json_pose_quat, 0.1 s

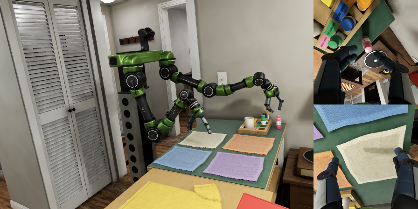R 472 -133 922, 0 0 -100, -98 18 0, 126, tips 0 -75 146, 12 74 147, -12 74 147. L 853 273 959, 14 -1 -99, 79 61 11, 39, tips 0 28 146, 12 -28 147, -12 -28 147. Base. Camera 1072 -1461 1437, -54 81 -22, 84 53 -12
{"right": {"position": [0.472, -0.133, 0.922], "rotation": [0.002, -0.641, 0.768, -0.002], "gripper": 0.126, "thumb": [0.000, -0.075, 0.146], "index": [0.012, 0.074, 0.147], "middle": [-0.012, 0.074, 0.147]}, "left": {"position": [0.853, 0.273, 0.959], "rotation": [0.066, 0.441, 0.895, 0.029], "gripper": 0.039, "thumb": [0.000, 0.028, 0.146], "index": [0.012, -0.028, 0.147], "middle": [-0.012, -0.028, 0.147]}, "base": [0.000, 0.000, 0.000]}

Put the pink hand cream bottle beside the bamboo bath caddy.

{"left": {"position": [0.868, 0.273, 0.933], "rotation": [0.062, 0.441, 0.895, 0.027]}}
